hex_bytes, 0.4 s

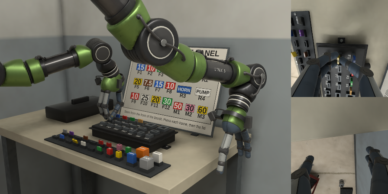R 239 371 844, 0 100 0, 66 0 75, 126, tips 0 -75 146, 12 74 147, -12 74 147. L -128 311 1110, -9 99 -8, 69 12 71, 1, tips 0 8 144, 12 -11 147, -12 -10 148. Base. Camera 376, 0 22 98, 100 1 0

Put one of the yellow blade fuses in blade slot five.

8008008008008008000008008008008008008008008008008098067FC800800800F368008208058007E18038007E0805800800800
